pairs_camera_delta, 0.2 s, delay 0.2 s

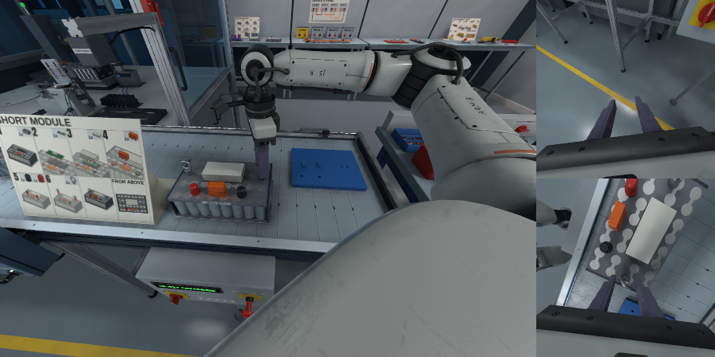R -19 -31 522, 0 71 71, -22 -69 69, 46. L -386 640 413, -38 17 91, 81 -42 42, 44. Base. Head -36 45. Camera 1330, 0 -71 -71

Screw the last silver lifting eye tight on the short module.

R: position x=+0 y=+0 z=+0 rotation rx=+0.0 ry=-21.3 rz=-21.3 grip=-38 | L: position x=+0 y=+0 z=+0 | base forward=+0 left=+0 turn_left=+0.0
